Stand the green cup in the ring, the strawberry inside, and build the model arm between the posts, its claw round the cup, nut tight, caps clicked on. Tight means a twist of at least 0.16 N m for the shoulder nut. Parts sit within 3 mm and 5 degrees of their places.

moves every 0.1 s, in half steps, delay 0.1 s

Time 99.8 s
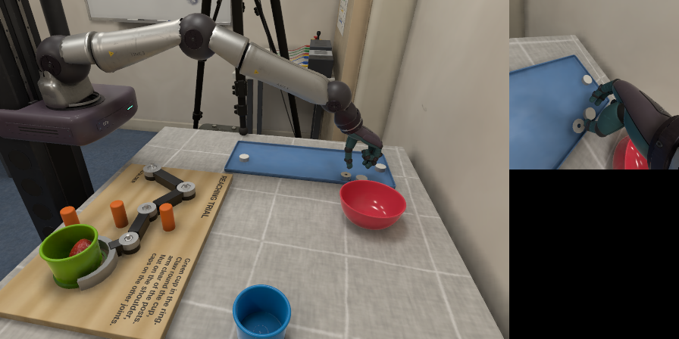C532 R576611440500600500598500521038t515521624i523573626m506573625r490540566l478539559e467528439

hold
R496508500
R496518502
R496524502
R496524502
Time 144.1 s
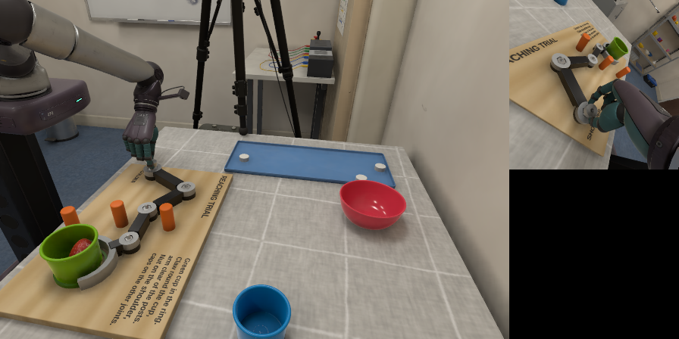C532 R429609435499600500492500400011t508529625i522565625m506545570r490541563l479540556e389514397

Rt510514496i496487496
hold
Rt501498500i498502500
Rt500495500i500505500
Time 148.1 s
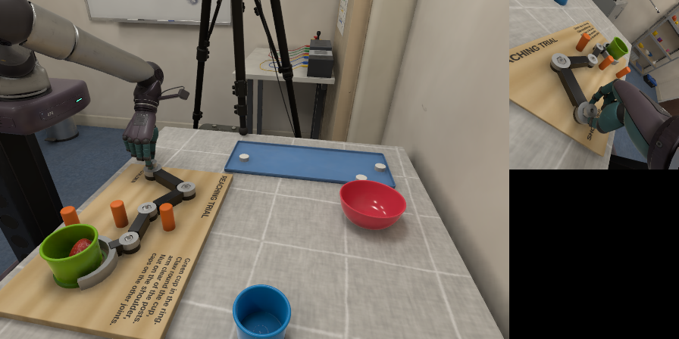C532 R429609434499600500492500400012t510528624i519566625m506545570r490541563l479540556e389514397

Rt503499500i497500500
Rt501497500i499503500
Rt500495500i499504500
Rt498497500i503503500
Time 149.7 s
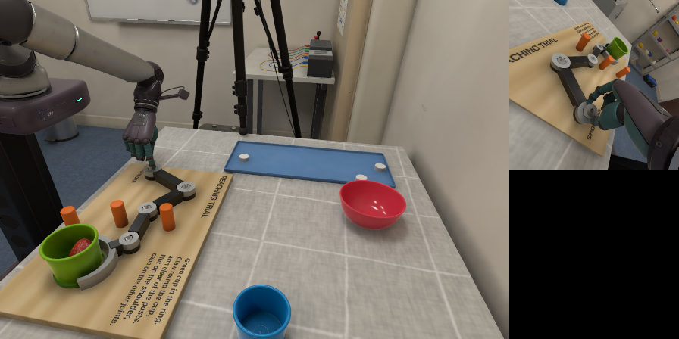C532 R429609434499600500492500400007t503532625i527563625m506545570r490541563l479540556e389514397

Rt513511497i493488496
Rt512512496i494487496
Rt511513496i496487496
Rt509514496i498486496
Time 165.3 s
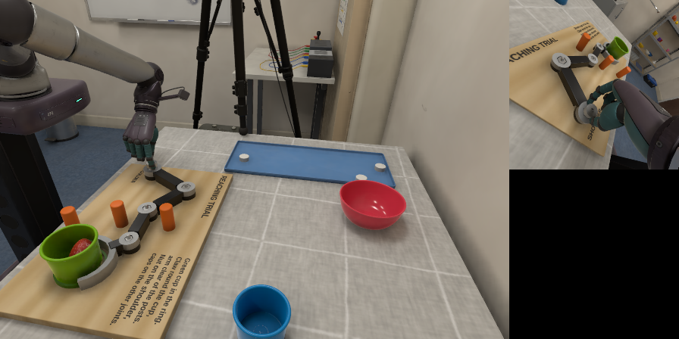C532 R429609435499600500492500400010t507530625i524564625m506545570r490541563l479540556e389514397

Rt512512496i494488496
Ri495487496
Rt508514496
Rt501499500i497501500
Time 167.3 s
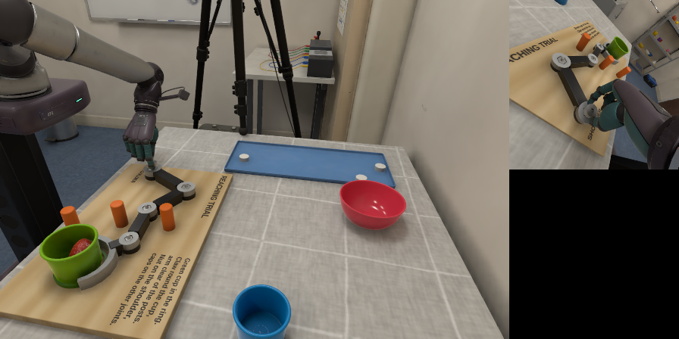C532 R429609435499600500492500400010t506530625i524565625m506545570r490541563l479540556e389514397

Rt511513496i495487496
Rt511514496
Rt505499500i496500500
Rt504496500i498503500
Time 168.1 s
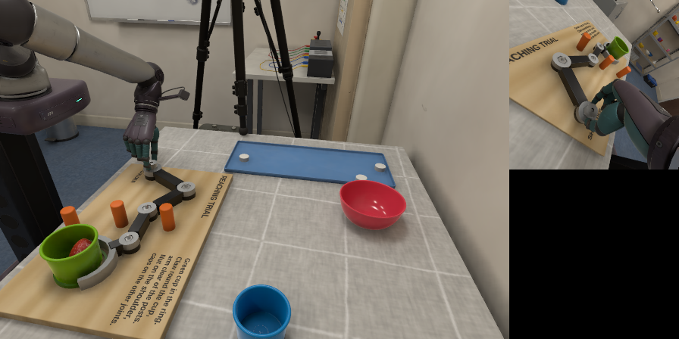C532 R429609435499600500492500400020t513523624i517571625m506545570r490541563l479540556e390514397

Rt485508500i514493500
Rt491509500i508492499
Rt501511499i500490498
Rt509513499i494487497
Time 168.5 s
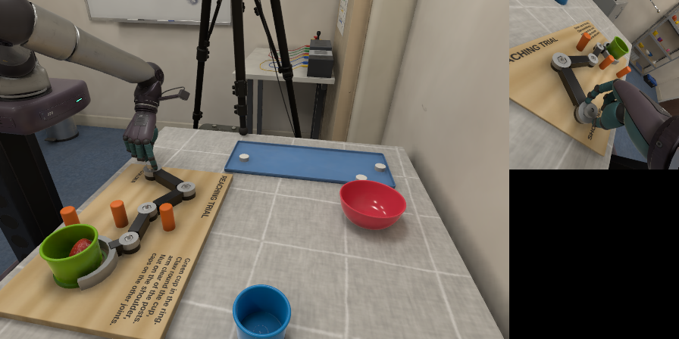C532 R429609435499600500492500400005t498533624i532561624m506545570r490541563l479540556e390514397

Rt511513498i492487496
Rt511507500i493490497
Rt511507499
R497500499t512507499i493490496
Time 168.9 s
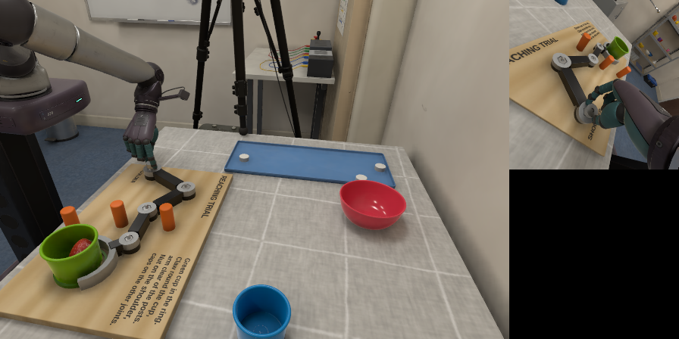C532 R429609435500600500492500400004t500535624i529561625m506545570r490541563l479540556e390514397

Rt513508498i493490496
Rt514509498i492490496
Rt515510497i492490496
Rt516511497
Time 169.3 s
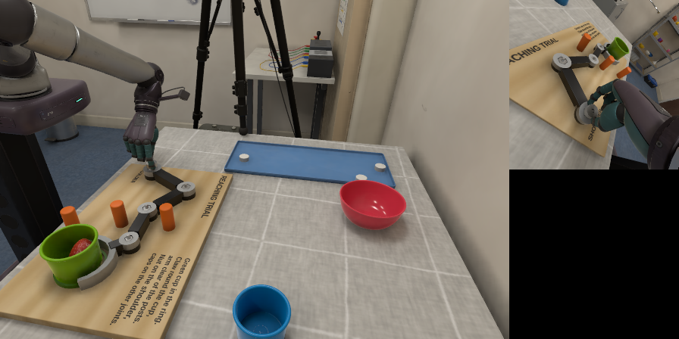C532 R429609434499600500492500400008t503532624i523564625m506545570r490541563l479540556e389514397

Ri496488496
Rt514512497
Rt507508498i499491497
Rt505498499i499500499
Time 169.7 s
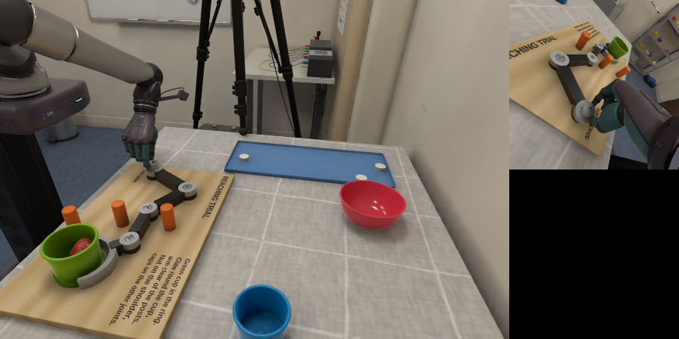C532 R428609435499600500492500400008t510532624i516564625m506545570r490541563l479540556e389514397

Rt505492500i499507500
Rt504492501
Rt503495501
Ri500502500
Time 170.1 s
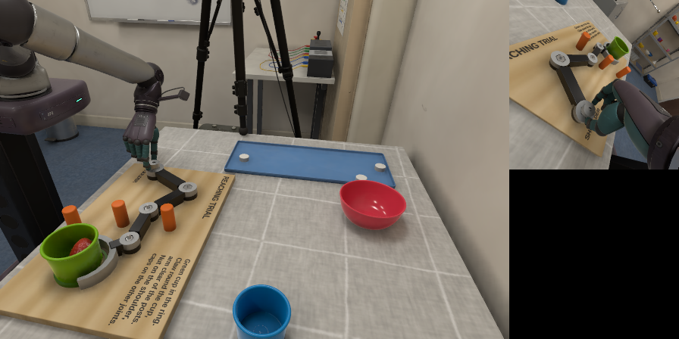C532 R429609435499600500492500400019t514524624i515570625m506545570r490541563l479540556e389514397

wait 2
Rm500500502r500500501
Ri500500501r500500502l500499503
Rm500500502
Rt500499500i500501501
Rt500494501i501506501m499500509r500500501
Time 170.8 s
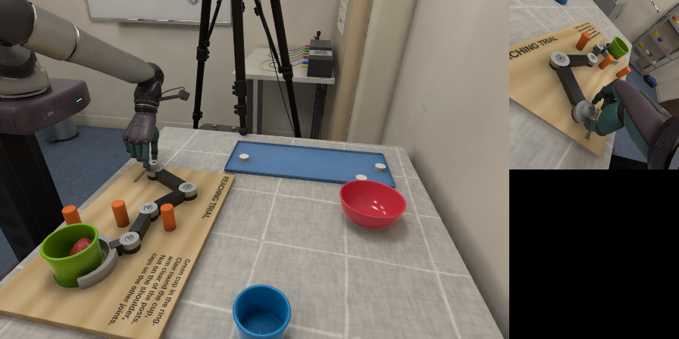C532 R429609435499600500492500400021t515522624i515572626m506545572r490541565l479539559e389514397

Rt500482502i503517502m498505528
Rt500476501i506526500m498530547
Rt501476498i505522498m496551541r500500501
Rt500483496i505513497m502552521l500500501
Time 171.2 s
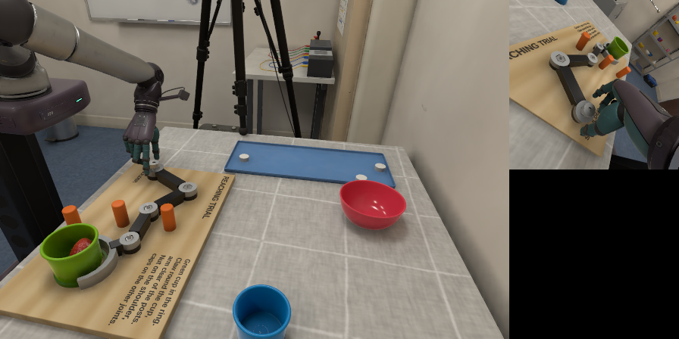C532 R429609435499600500492500400062t515501626i520595627m502561614r490541565l479539559e389514397

Rt500490497i503508498m503532504
Ri502504499m503515499
Ri501502500
Rm501502500
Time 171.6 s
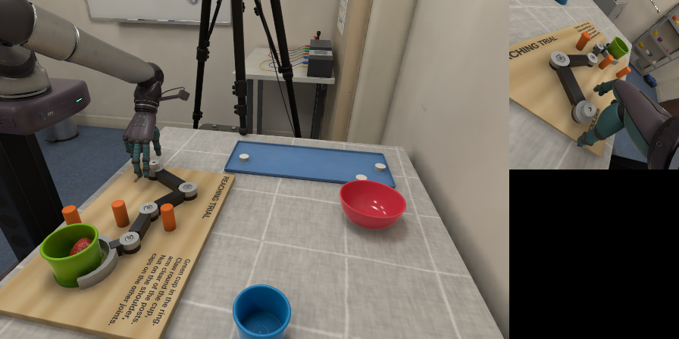C532 R429609435499600500492500400096t515488623i524605624m506605625r490541566l479539560e389514397

hold
hold
R505494502t500511501i500494500m500493500
R512490501t500518501i500488500m500488500
R512490501t500516501i500488500m500488500
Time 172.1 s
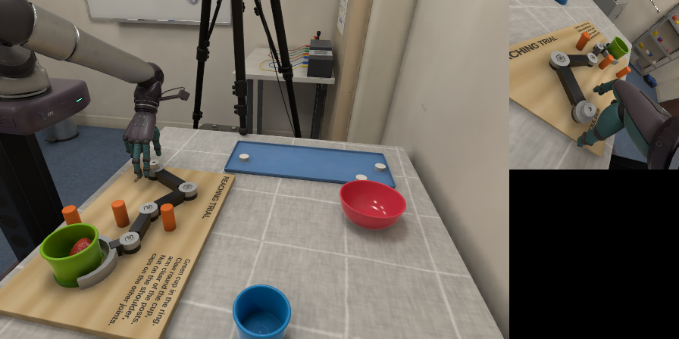C532 R429609435499600500492500400096t515491623i524602625m506604625r490541566l479539560e390514397

Rt500514500i500489500m500488500
Rt500513500i500487500m500488500
Rt500512500i500488500m500488500
Rt500504500i500489500m500488500
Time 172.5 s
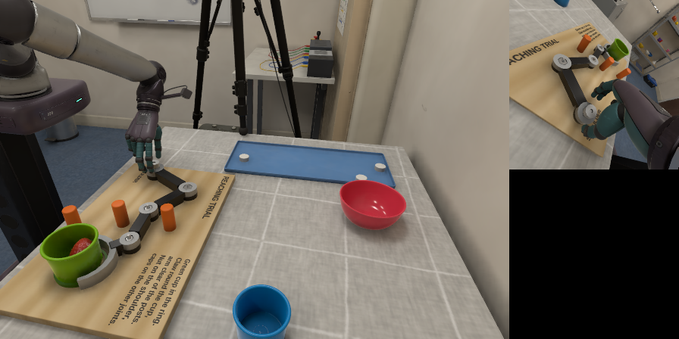C532 R431608435499600500492500400060t515512624i524585625m506588625r490541566l479539560e390514398

Rt500502500i500495500m500494500
Rt500502500i500496500m500495500
Rm500496500
Rt500501500m500499500
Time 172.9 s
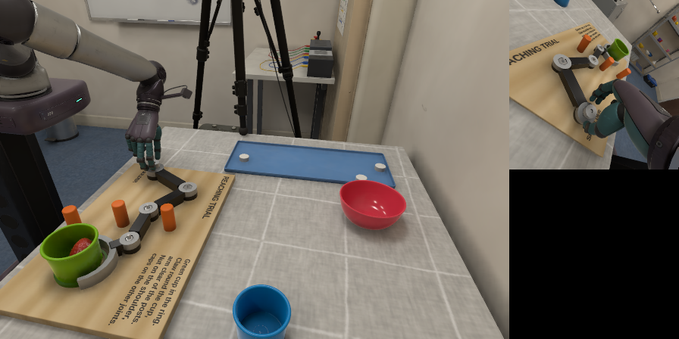C532 R431608435499600500492500400044t515517624i524575625m506577625r490541566l479539560e390514398

Rt500507499i500496499m500496499r500500498l500500498
Rt500503500i500498500m500498500r500499500l500500499
Rt500508499i500497499m500495499r500500498l500500498
Rt500497501i500502501m500501501r500500501l500500501
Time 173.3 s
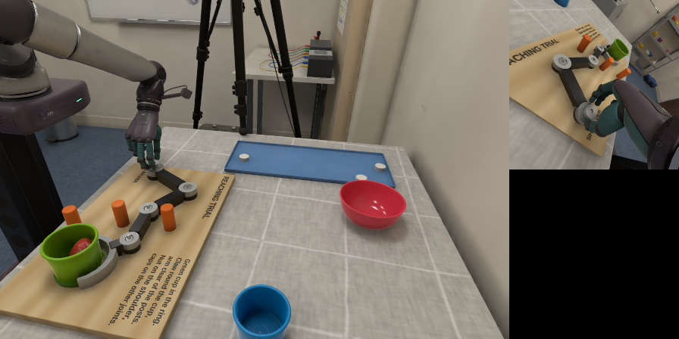C532 R431608435499600500492500400035t515522624i524571625m506573625r490540565l478539559e390514398

hold
hold
Ri500501500m500501500
hold
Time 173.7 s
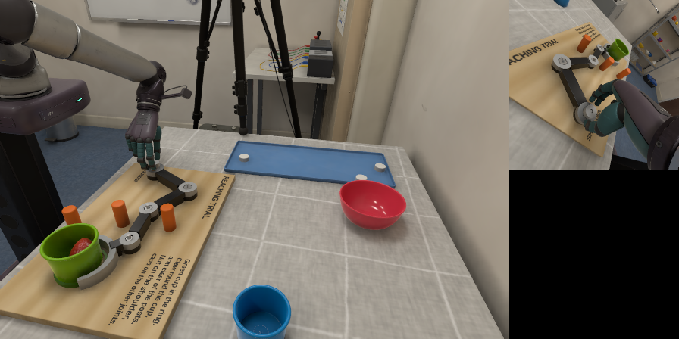C532 R431608435499600500492500400039t515520625i524574626m506574625r490540566l478539560e390514398

hold
R498504501t500506500i500494500m500495500
R498508501501500497500
Rt500506500i500494500m500495500
Rt500505500i500493500m500494500
Rt500505500i500494500m500495500
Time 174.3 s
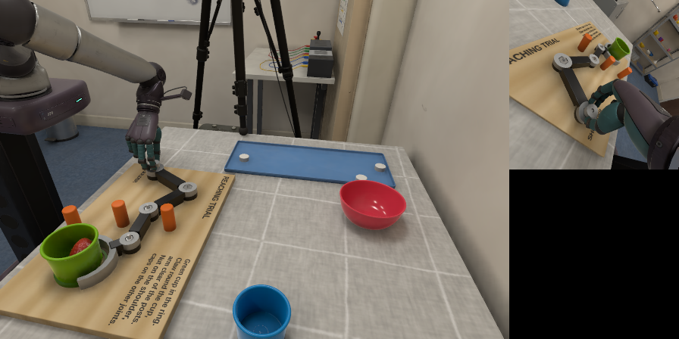C532 R431609435500600500492500400026t515526625i524566626m506567626r490540566l478539560e390514397

Rt500500499i500498500m500497500
Rt501513497i499493498m500495498r500500499l501500499
R498500501t502525492i498488496m500490495r500500497l501500497
Rt503533487i497483494m499486493
Rr500500497l501500497
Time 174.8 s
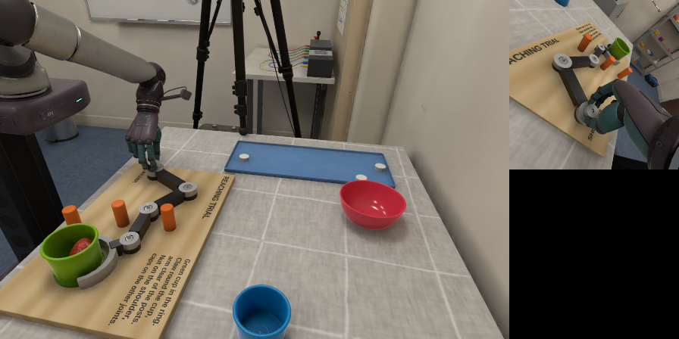C532 R431609435500600500492501400022t515528624i524565626m506565625r490540564l479539558e390514397

Ri498482494m500486494r500500497
Rr500500497l500500498
Rt502531488m500486494r500500497l500500498
hold
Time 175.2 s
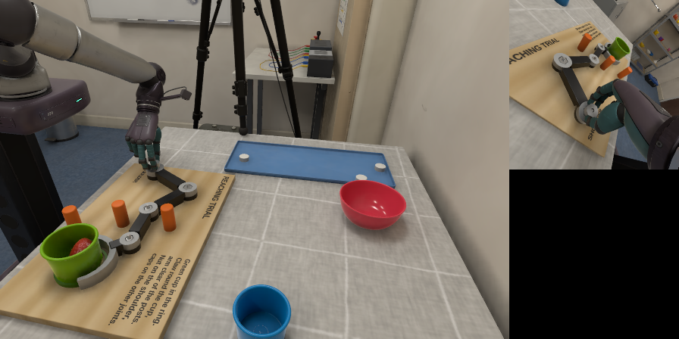C532 R431609435500600500492500400021t516528624i525564626m507565625r491540561l479539555e390514397

Rr500501497l500501498
hold
R498500501500506500500
R498500501500514500500r499501499l500501499
R498500501500522500500e510514501
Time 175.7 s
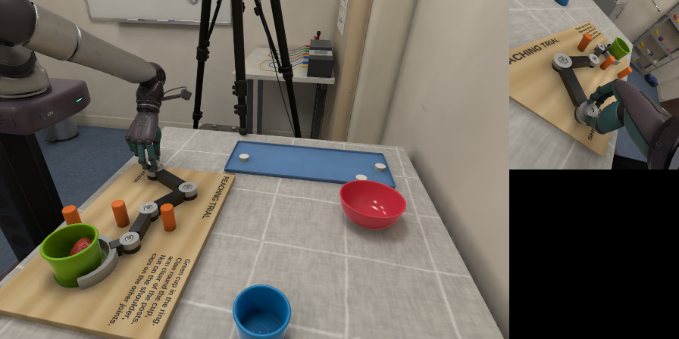C532 R431609435501600500491500400021t516528624i525564626m506565625r491541557l479540552e390514397

R498498501500526500500
R497500499500526500500r500501499l500501499
R497500499500528500500
R497498499500522500500
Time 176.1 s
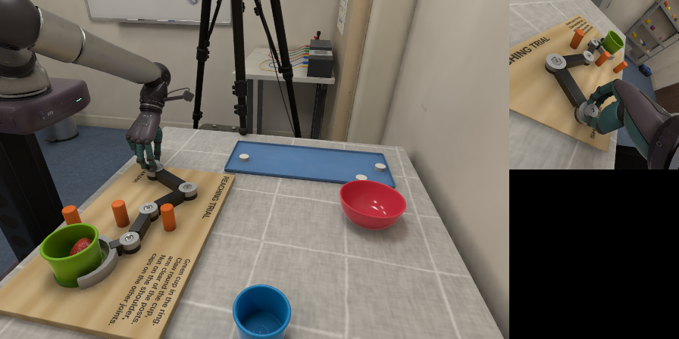C532 R431609435501600500478500403021t514529624i526564626m506565625r490542557l478542551e392516398

R497498499500516500500
Rt507531488
hold
hold
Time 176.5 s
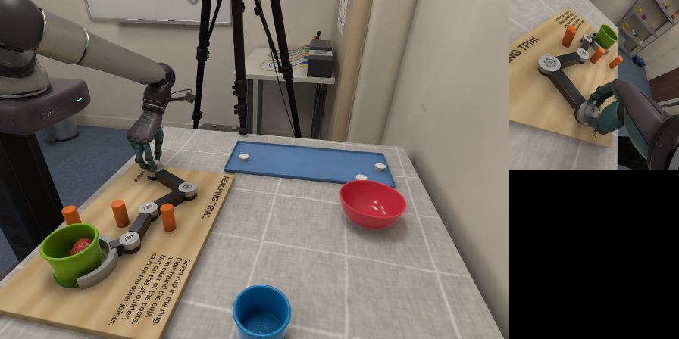C532 R431609435501600500468500405020t512529624i526563626m506565625r490542556l478542551e392517398

R497500499500508500500t509531488i495483493r500501500
R497500499500514500500e505494509
R497500499500522500500e508488514
R496498502500524500500
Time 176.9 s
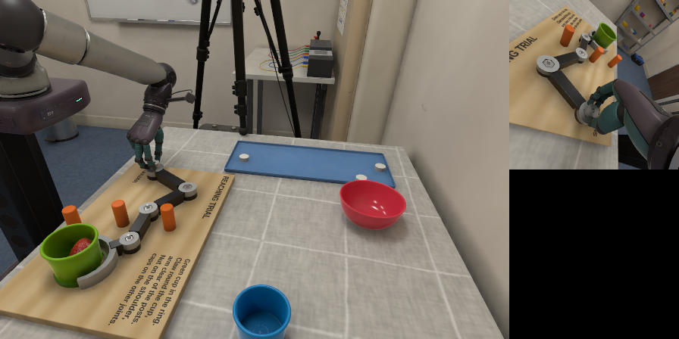C532 R431609435501600500464500407020t512529624i525563625m506565625r490543556l478542551e393517398

R496498502500526500500e508490511
R496498502500524500500t511532487
R496498502501524502500
R496498500501524502500
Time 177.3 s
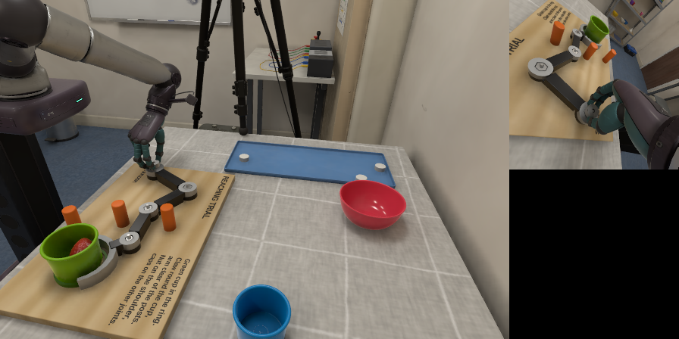C532 R431609435501600500452500412020t511529624i525563625m506565625r490543556l478542551e394515400

R496500500501518502500
R496500500500512500500t513532487
hold
R496498502
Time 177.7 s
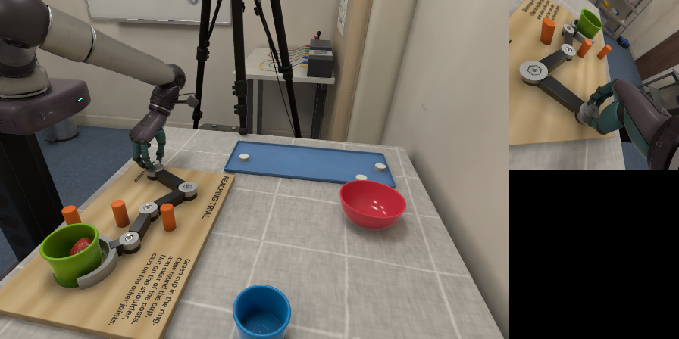C532 R431609435500600500444500417020t511529624i525563625m506565625r490543556l478542551e394516401

hold
hold
R498500501500500500500
hold
Rt513532487
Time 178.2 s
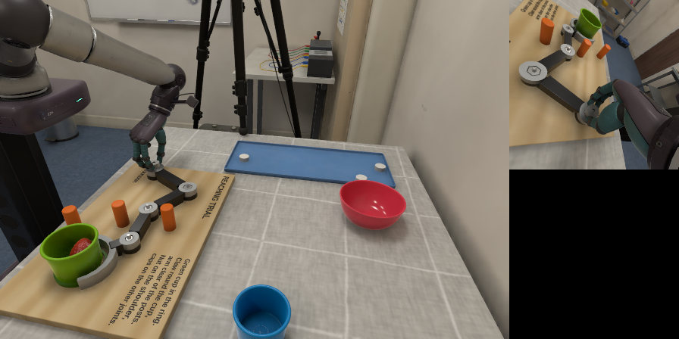C532 R431609435500600500444500417021t513528624i525563625m506565625r490543556l478542551e395516401

hold
R498498501500500500500
hold
hold
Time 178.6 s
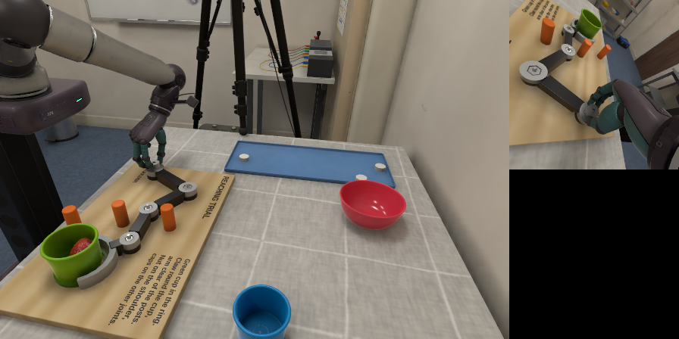C532 R431609435500600500444500417021t515528624i525563625m506565625r490543556l478542551e395516401

hold
Rt509523492i497488496m500489496
R496498500500504500500t503507498i499496499m500497499
Rt500499500i500501500m500501500
R496498500502504499500t500497500i500503500m500503500
Rt501495500i500506500m500505500
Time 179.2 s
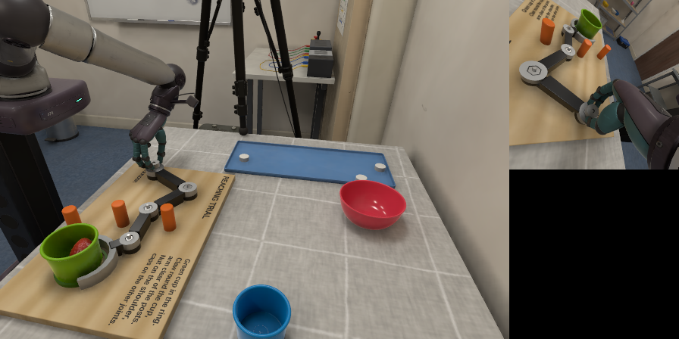C532 R431609435500600500444500417024t514527624i525564626m506566625r490543556l478542551e395516401

Rt501494500i499508500m500507500r500500503l500500503
R498500501t501496500m500503500r500498506l501498505
Rt500499500i499502500r500496505l501497506
Rr500498505l500499503
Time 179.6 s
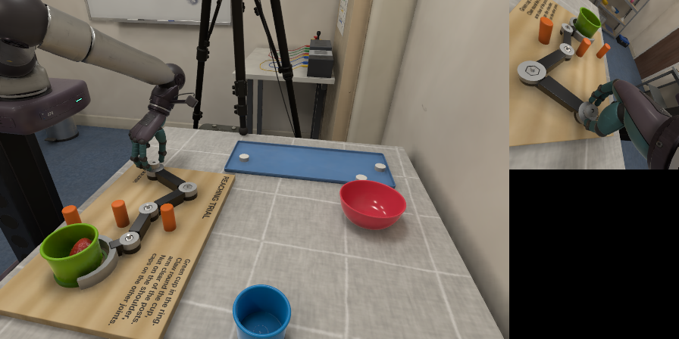C532 R431609435501600500443501418037t515521624i524573626m506572625r490542561l479541555e394516400

Rt500501500r500499504l500500502
Rl500500502
Rr500500502
hold
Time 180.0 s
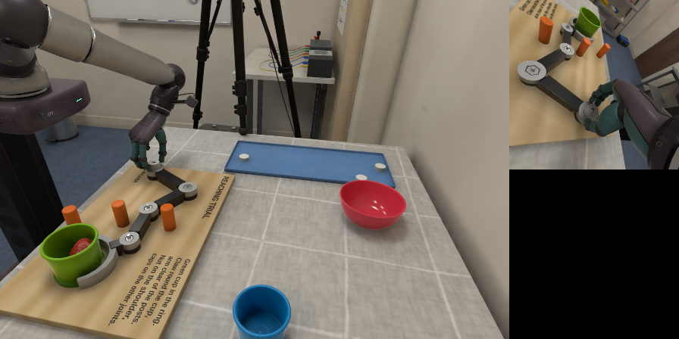C532 R431609435501600500443501418036t515522624i524572626m506572625r490540565l478540558e394516401

Rl501500501
Rt500499500i500501500m500501500
R498482501t500498500i500502500m500502500
R500460500e492456515
R514432508500494500500l500499500e493434529
R537414518500482500500
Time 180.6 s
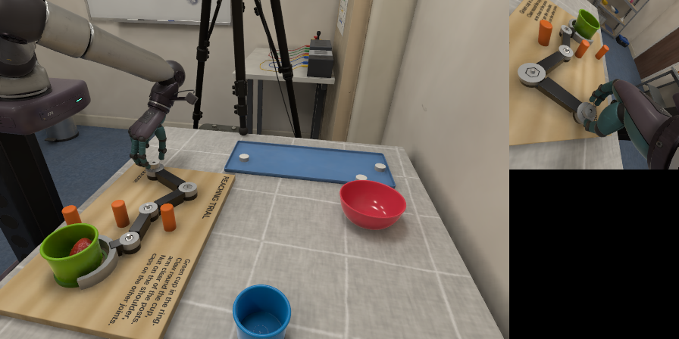C532 R431606435501600500443501418039t515520624i524574626m506574625r490540566l479540559e394514401

R564420534500464500500
R586440545500448500500
R598464551498436501500
R605482555499430498500
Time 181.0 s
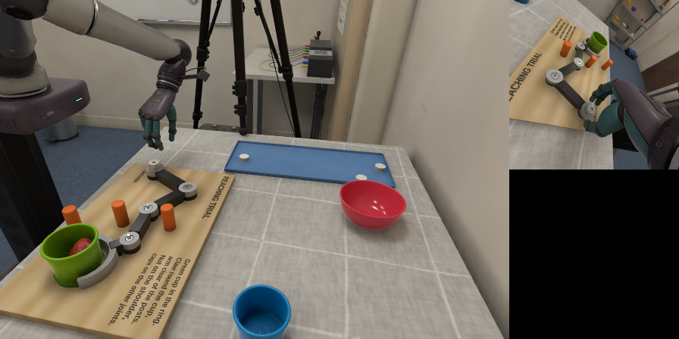C532 R441594440500600501461501408039t515520624i524574626m506574625r490540566l479539559e395504408

R607492555499428498500
R607498554499428498500
R607498554499428498500e536520537
R607500554499428498500e533522532
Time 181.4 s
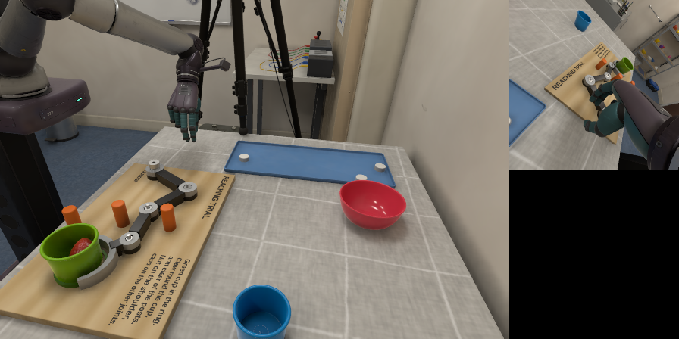C532 R459592449500600500500500400039t515520624i524574626m506574625r490540566l479539559e402505416

R607500555499426498500e529524528
R609502555501426497500
R606514552501428497500
R602528549501428497500
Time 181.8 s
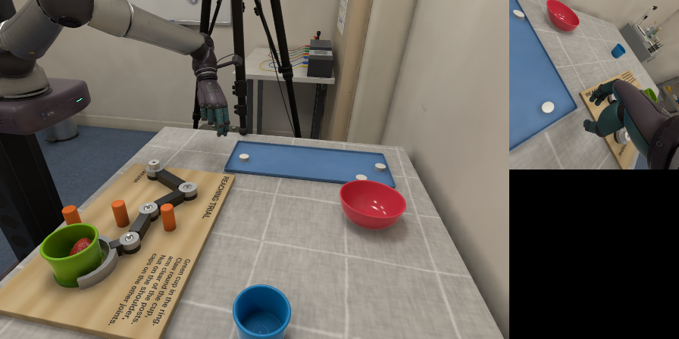C532 R477593458500600500541500409039t515520624i524574626m506574625r490540566l479539559e407509421

R586550542499432498500
R566570533501440497500
R538578520501456497500
R518576508501474497500
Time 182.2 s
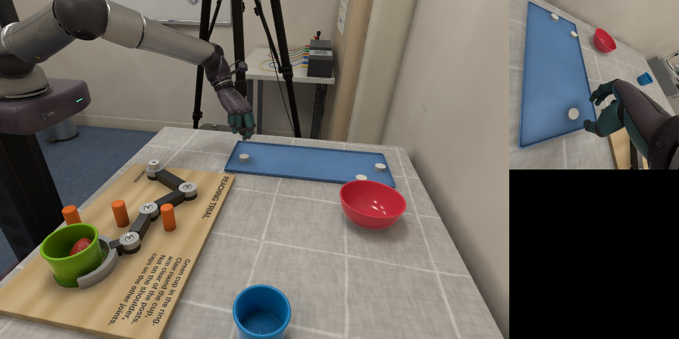C532 R492603466500600500573500432039t515520624i524574626m506574625r490540566l479539559e412517424

R504558503
R500534500
R497512499502498499500
hold
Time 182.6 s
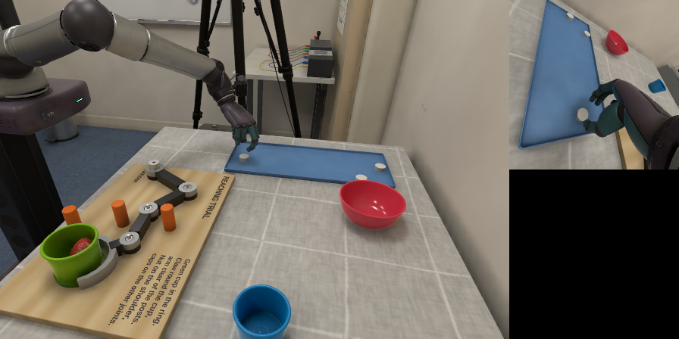C532 R493610466500600500577500436039t515520624i524574626m506574625r490540566l479539559e413521424

hold
hold
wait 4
R499514498
R499528498e507524501
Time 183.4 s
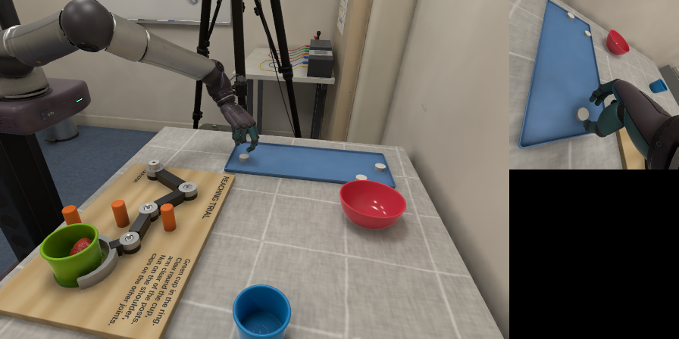C532 R493610466500600500577500436039t515520624i524574626m506574625r490540566l479539559e413521423

R497540499e510532501
R497542499
R497538499
R499530498
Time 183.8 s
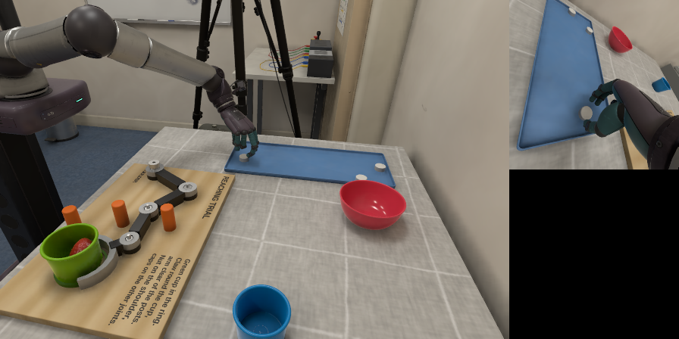C532 R493616466500600500577500436039t515520624i524574626m506574625r490540566l479539559e414525424

R500518500
R499508498
hold
hold
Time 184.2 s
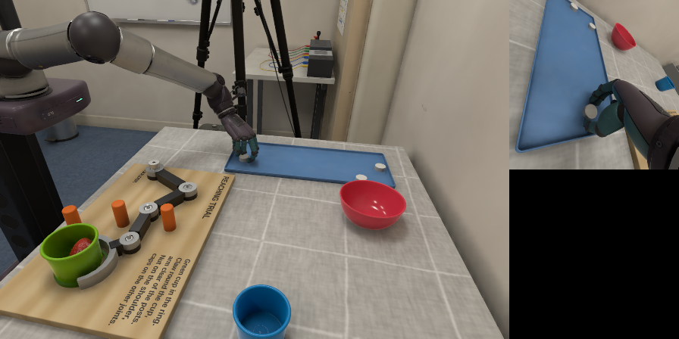C532 R493620466500600500577500436039t515520624i524574626m506574625r490540566l479539559e415527424

Rt500505500i500494500m500495500
hold
Rt500505500i500494500m500495500
Rt500504500i500494500m500495500
Rt500501500i500496500m500495500
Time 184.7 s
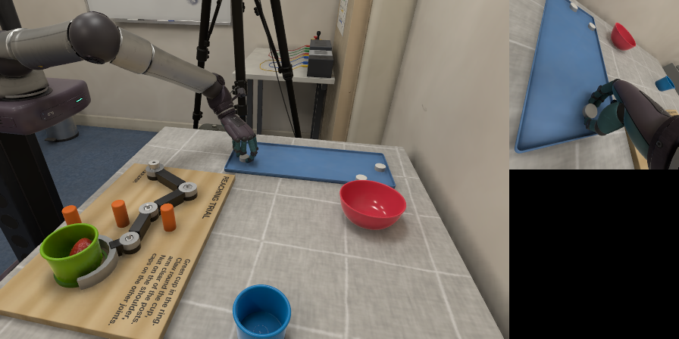C532 R493620466500600500577500436029t515524624i524568626m506569625r490540566l479539559e415527424

Rt500499500i500499499m500495500
R497500499t500506499i500496499m500499499
Rt501514497i499494498m500497498r500501498l500501498
Rt502520495i499491498m500495497r500500497l501500497
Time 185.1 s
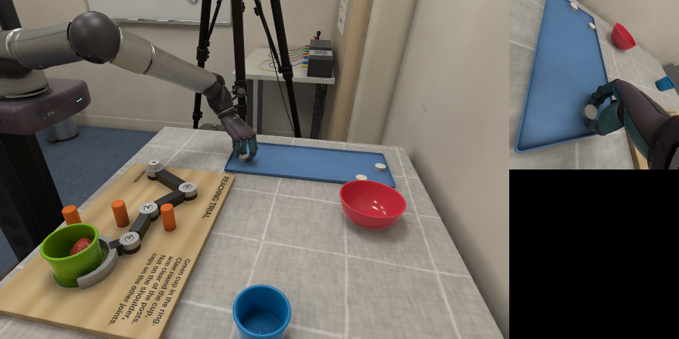C532 R493620466500600500577500436027t515524625i524566626m506566625r490540566l479539559e415527424

Rm499493497r500500497l501500497
Rt502518495i498490497r500500497l501500497
Rr500500497
Rr500500497l500500498
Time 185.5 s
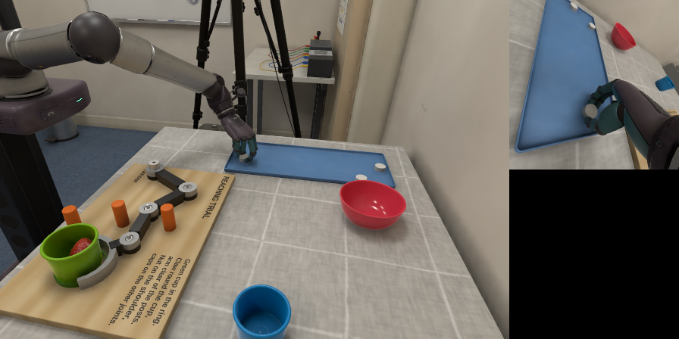C532 R493620466500600500577500436025t515526624i524566626m506565625r490540562l479539556e415527424

Rr500500497l500500498
hold
Rr500501498l500501498
hold
hold
